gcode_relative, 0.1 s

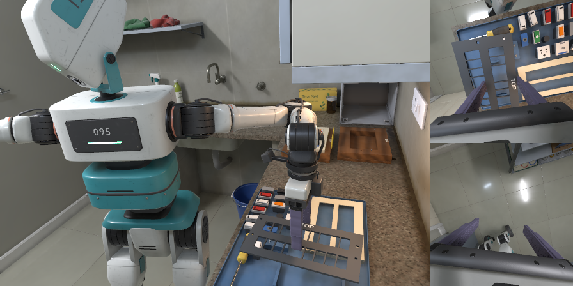R 421 -302 176, 0 0 -100, -61 -79 0, 128. L 216 505 137, 0 0 -100, -95 31 0, 86. Base. Camera 851 441 666, -90 -18 -39, -15 98 -11

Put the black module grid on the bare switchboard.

T1 G91 G1 X-0.6 Y-0.1 Z0.2
T2 G91 G1 X0.3 Y-0.5 Z-0.2 A0.0 B0.0 C0.0 S75.8
M100 (base) -23.6 0.1 -2.2
